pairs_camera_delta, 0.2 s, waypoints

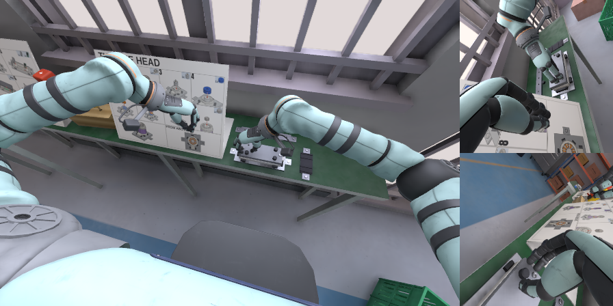R 57 -10 562, 4 45 89, -99 -9 9, 21, tips 12 22 104, 20 56 106, 5 56 105. L -114 -72 479, 4 49 87, -96 26 -10, 0, tips 13 -35 105, 20 -42 105, 6 -43 106. Base. Head 14 52. Camera 1323, -4 -49 -87

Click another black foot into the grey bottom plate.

R: position x=-9 y=-5 z=-6 rotation rx=-1.0 ry=-0.2 rz=+0.1 thumb thumb_x=+0 thumb_y=+0 thumb_z=+0 index index_x=+0 index_y=+0 index_z=-1 middle middle_x=+0 middle_y=+0 middle_z=+0 | L: rotation rx=-0.1 ry=+0.0 rz=+0.0 thumb thumb_x=+0 thumb_y=-4 thumb_z=-2 index index_x=-1 index_y=+2 index_z=-1 middle middle_x=+0 middle_y=+2 middle_z=-1
